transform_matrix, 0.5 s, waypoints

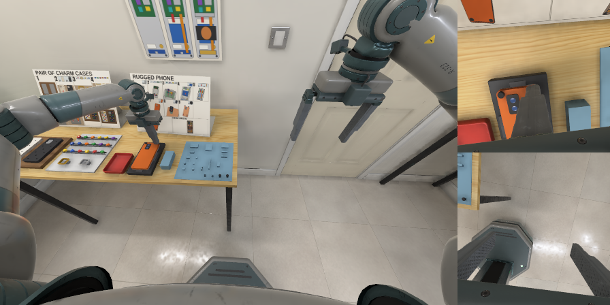R 467 -234 1088, 0 0 -100, 0 -100 0, 128. L 660 392 850, 0 1 -100, 1 -100 -1, 0. Base. Camera 134 4 1381, 66 3 -75, 5 -100 0
right matrix: 1.000 0.000 -0.002 0.467 0.000 -1.000 0.002 -0.234 -0.002 -0.002 -1.000 1.088; gripper: 0.128
left matrix: 1.000 0.014 -0.003 0.660 0.014 -1.000 0.007 0.392 -0.003 -0.007 -1.000 0.850; gripper: 0.000
base: 0.000 0.000 0.000

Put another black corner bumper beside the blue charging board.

right matrix: 1.000 0.000 -0.001 0.467 0.000 -1.000 0.002 -0.234 -0.001 -0.002 -1.000 1.088
left matrix: 1.000 0.014 -0.002 0.629 0.014 -1.000 0.006 0.327 -0.002 -0.006 -1.000 0.879; gripper: 0.025
